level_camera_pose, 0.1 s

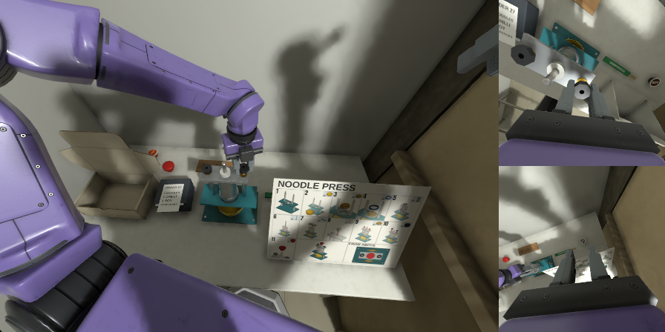R 336 118 283, 12 87 49, 97 0 -23, 28. L -18 429 330, -1 100 0, 96 1 28, 29. Base. Camera 692, 0 79 62, 100 0 0
R584529321512587549597500477028 L496607333499600500596501528029 B500500500

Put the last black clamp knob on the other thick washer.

L496608333499600500596501528000
